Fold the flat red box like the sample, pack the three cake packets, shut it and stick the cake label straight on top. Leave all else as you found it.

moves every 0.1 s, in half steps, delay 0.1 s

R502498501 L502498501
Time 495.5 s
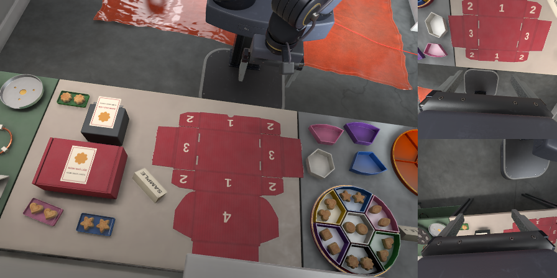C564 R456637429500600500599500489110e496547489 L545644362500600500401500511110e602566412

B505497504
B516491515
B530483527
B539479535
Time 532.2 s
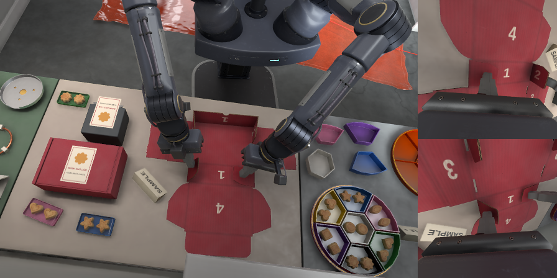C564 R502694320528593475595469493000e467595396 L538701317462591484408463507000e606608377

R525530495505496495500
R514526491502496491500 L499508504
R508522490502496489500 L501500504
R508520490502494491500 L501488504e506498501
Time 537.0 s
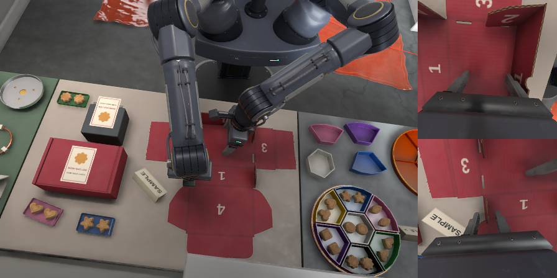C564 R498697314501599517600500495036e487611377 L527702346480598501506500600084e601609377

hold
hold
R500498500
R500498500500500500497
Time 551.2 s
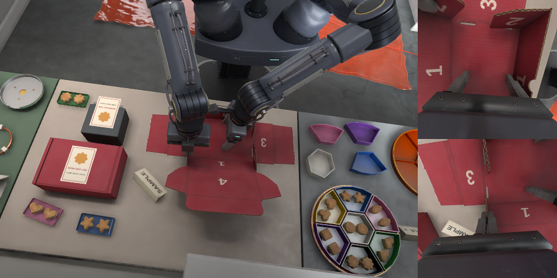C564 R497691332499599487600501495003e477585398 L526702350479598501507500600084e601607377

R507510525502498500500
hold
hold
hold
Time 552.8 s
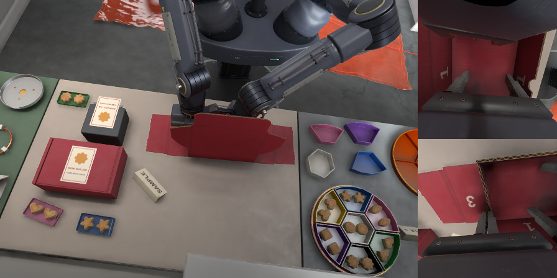C564 R498698343498597474600500492003e480580402 L526702350479598501507500600084e601608377

R500522500504500499505
hold
R500528500
R498534500
R498542500
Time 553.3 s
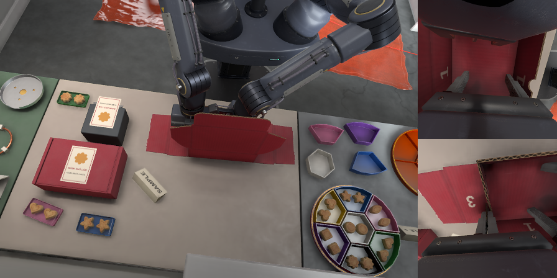C564 R498698343498597474600500492003e480580402 L526702350479598501507500600084e601608377

R498548500
R498548498
R498548498506498501500
R498540498510498500500
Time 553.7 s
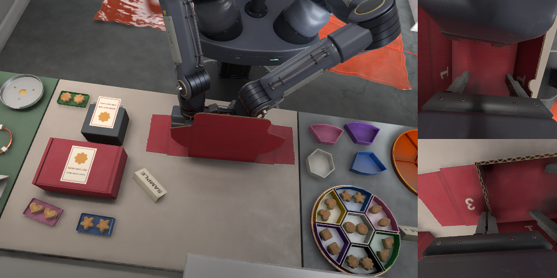C564 R498702343498596474600500493003e481582399 L526702350479598501506500600084e601608377

R498534498518500500500
R497532496526500499500
R497532496532498497500
R499530496524498499500
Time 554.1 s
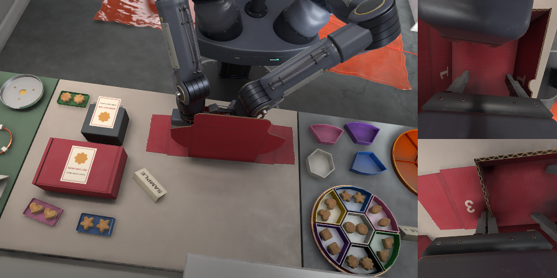C564 R498703343499599485600500493003e477586397 L526702350478598501506500600084e601608377

R499530496512500500500
hold
hold
R497530495512500500500
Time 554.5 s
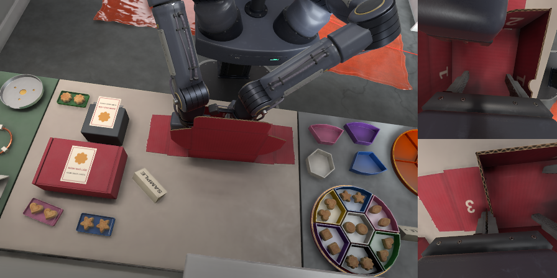C564 R498703343499600491600500493003e476587396 L526702350479598501506500600084e601608377

R499530494516500499500
R499530494518500500500
R499530494518500500500
R499530494514500499500
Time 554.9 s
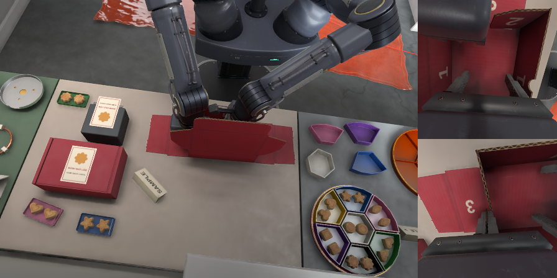C564 R498703344500600500600500493003e476590394 L526702350478598501506500600084e601608377

hold
hold
R497530495504500501490 L504508499
L504480499500496498460
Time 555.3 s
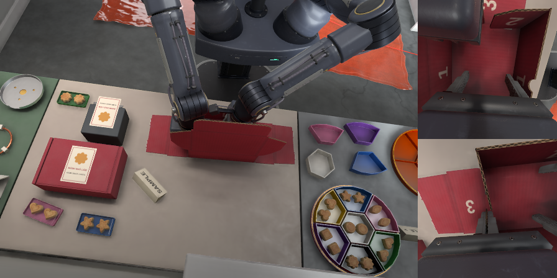C564 R498703344500600502600500493003e476591394 L526702350478598501506500600084e601608378

L504448497500496498460
R497530496502500500500 L500424498500494500460
L506420499502484498460e514458520
L516426497503470495460
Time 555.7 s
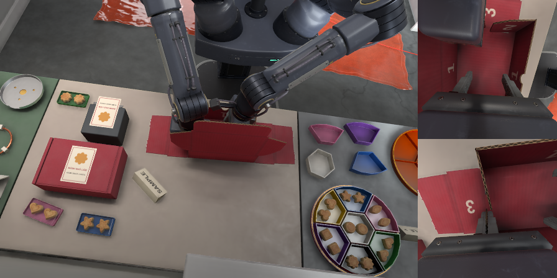C564 R498703343500600502600500493002e476591394 L527691350479598500502500600054e603600381

L538444494503464495460
L560468492503464495460
L573486489505464495462
L578500490505464495500
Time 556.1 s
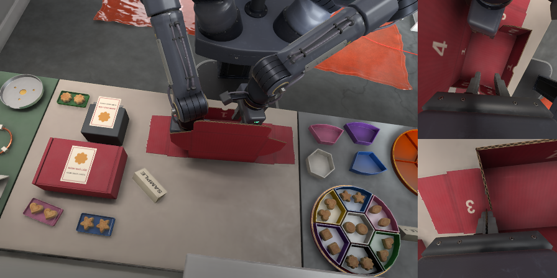C564 R498703343500600502600500493002e476591394 L538680349484599498472498596010e610591387

L578506490503464495500
L578506490503464495500
L576506491505464495500
L578510490505464495500
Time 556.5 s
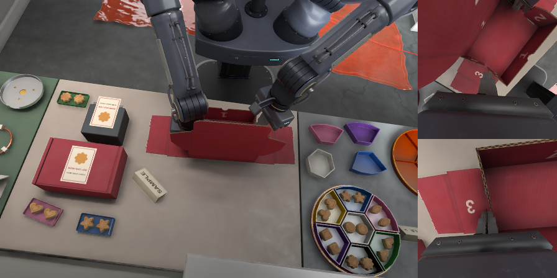C564 R498703343500600502600500493002e475591394 L553680347487599496450497587000e617587391

L577516488505464495500
L575522489505464493500e528500508
L573530489503464493500
L567538490503464495500
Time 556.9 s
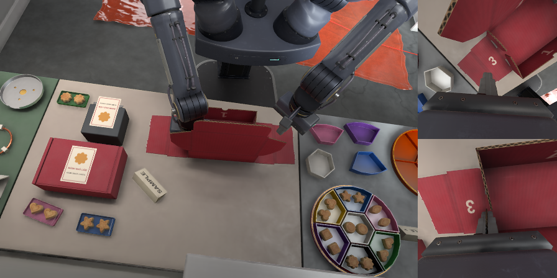C564 R498703343500600502600500493002e475591394 L572685345493600497426497567000e623586393

L565542489503464495500
L563546489505464495500
L551548491505464495500
L539548492503464493500
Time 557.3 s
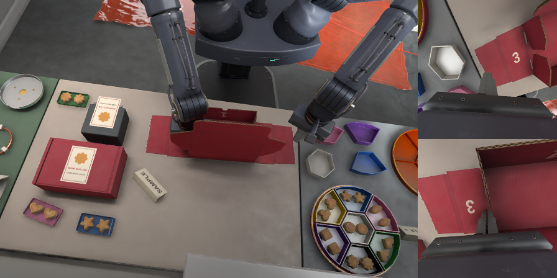C564 R498703343500600502600500493002e475591394 L585695343497600499410498544000e626588391

L522544496503470493500
L505536497501476496500
L500526498502486498500
L498518500
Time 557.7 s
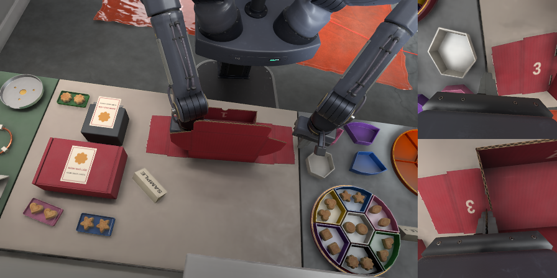C564 R498703343500600502600500493002e475591394 L588702342500600499404500528000e623592388

L500510500
L500504500500500500500
hold
hold
L494502499
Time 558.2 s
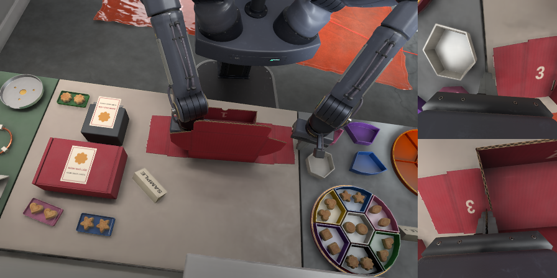C564 R498703343500600502600500493002e475591394 L588704342500600500404500527000e622592388

L487502499500498500500
L482502500
L484502499498500500500
L488498500491502504500
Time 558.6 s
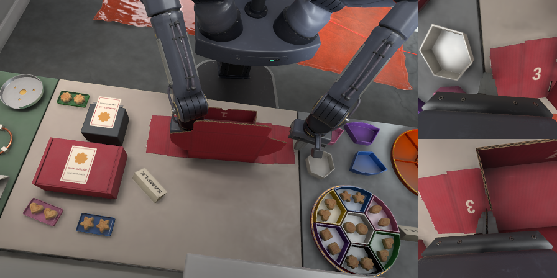C564 R498703343500600502600500493002e475591394 L586704342500600499404501526000e621592387

L492494500483502506500
L493492497477500507500
L493492497473500508500
L491492498471498510500
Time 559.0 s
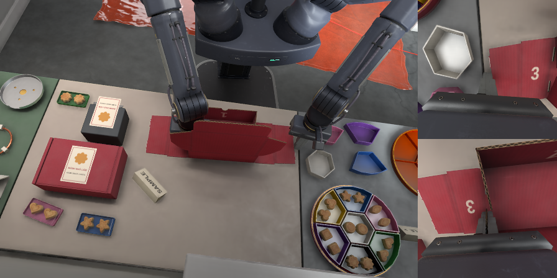C564 R498703343500600502600500494002e475591394 L586702342496598481403501526000e620587392

L492490500474494512500
L490488500478490511500
L490488500482486512500
L490486500487480515500
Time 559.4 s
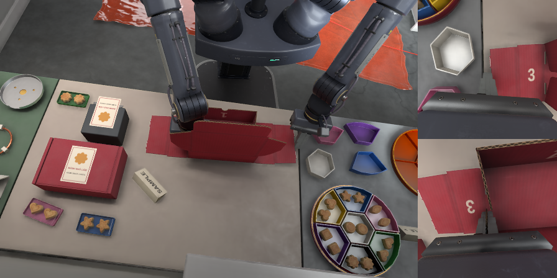C564 R498703343500600502600500494002e475591394 L585701342491594467402497518000e614580397

L488484500491478516500
L488480500495478517500
L486476501498480519500
L484466501501482522500
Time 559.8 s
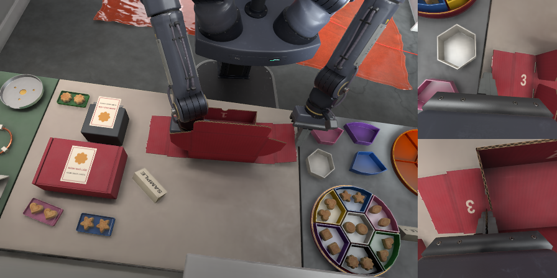C564 R498703343500600502600500494002e475591394 L584696342485591461401484500000e611577401

L476456501501488526500
L465448501504494528500
L455444499505500525521
L449448498510508520500
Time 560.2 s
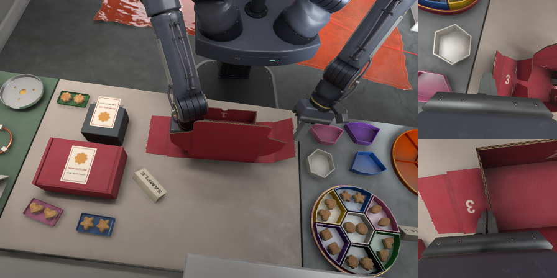C564 R498703343500600502600500493002e475591394 L578686343472588462405468495000e627576405

L445456499517514513530
L445468501519518504500e530528477
L446476505518518500540
L444486505518518496540
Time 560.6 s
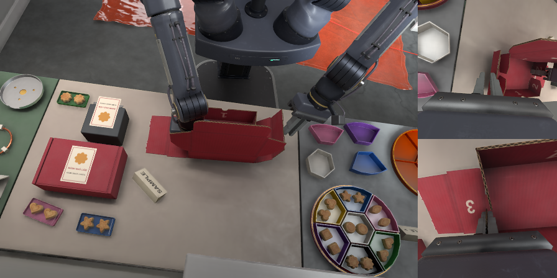C564 R498703343500600502600500493002e475591394 L567678343465591478407464502027e634581401

L442496506517516494531
L446508507507512496500
L454516505496508499506
L461524500488502500500
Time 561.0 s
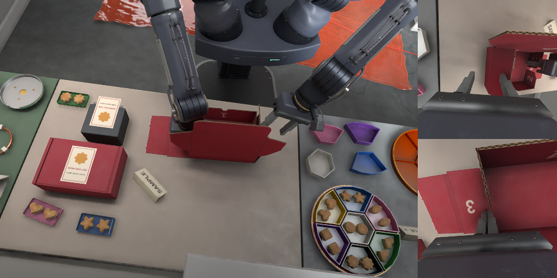C564 R498703343500600502600500493002e475591394 L556679344465593486406466508061e627584396

L462530494484498501500
L469536490478496501500
L475538487474494501491
L477538488473494497500
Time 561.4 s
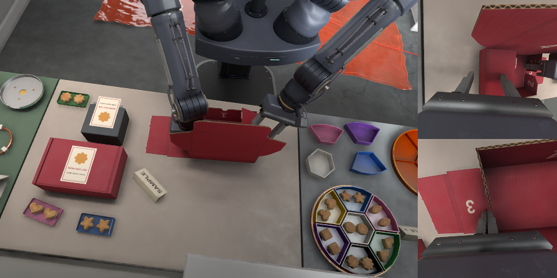C564 R498703343500600502600500493002e475591394 L549686343465589471406466511061e616582395

L481534490474494493481
L488532492476492483500
L498532490478490474493
L500528490477488470500
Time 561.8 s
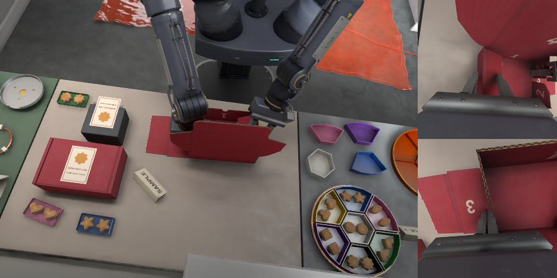C564 R498703343500600502600500493002e476591393 L546692342476585454403479512036e584578405

L506526489475488470495
L509524484476490474500
L506526480478492480469
L513518483485494489500
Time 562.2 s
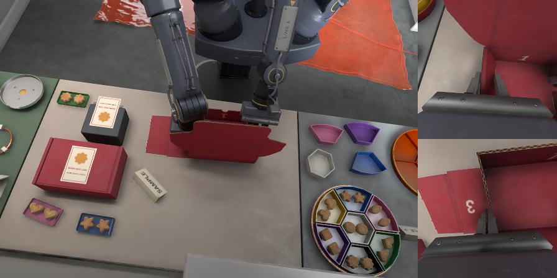C564 R498703343500600502600500493002e476591393 L547697339494579439400498507023e550589423

L512512489495498495500
L516512490
L517510492
L515510493
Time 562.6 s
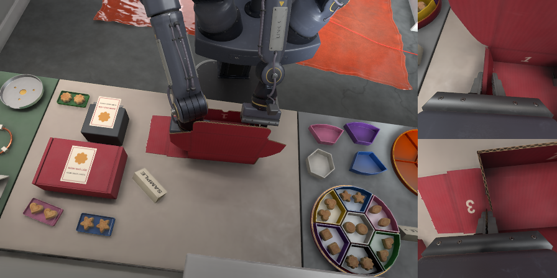C564 R498703343500600502600500492002e476591393 L548697339492578437400496508019e549590424

hold
hold
hold
hold
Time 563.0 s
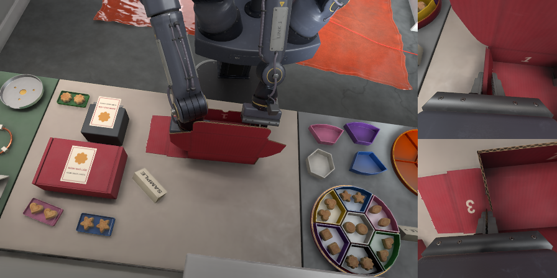C564 R498703343500600502600500492002e476591393 L548697339492578437400496508018e548590424

hold
hold
hold
hold
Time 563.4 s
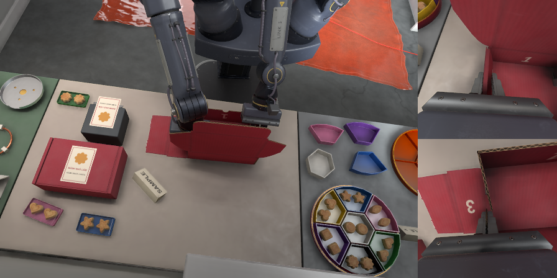C564 R498703343500600502600500492002e476591393 L548697339492578437400496508018e548590424

hold
hold
hold
hold
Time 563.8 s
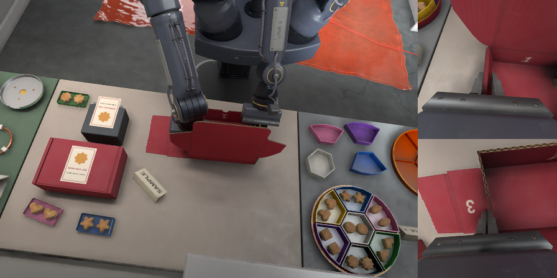C564 R498703343500600502600500492002e476591393 L548697339492578437400496508018e548590424

L513506493
L513502493
hold
hold
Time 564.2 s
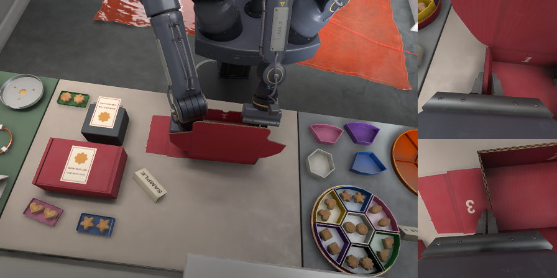C564 R498703343501600502600499492002e475591394 L548696338492578437400497508017e549590424

hold
hold
hold
hold
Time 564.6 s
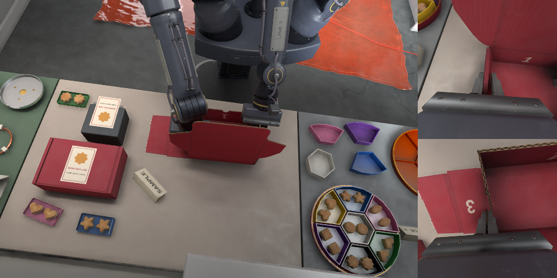C564 R498703343501600502600499492002e475591393 L548696338492578437400497508016e549590424

hold
hold
hold
hold
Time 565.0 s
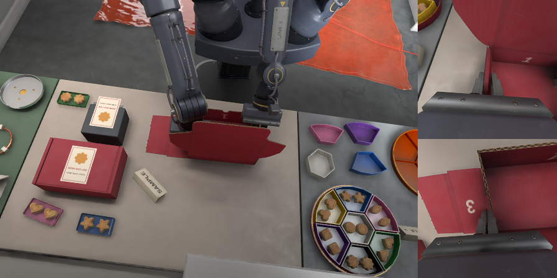C564 R498703343501600502600499492002e475591393 L548696338492577437400497508015e549590424

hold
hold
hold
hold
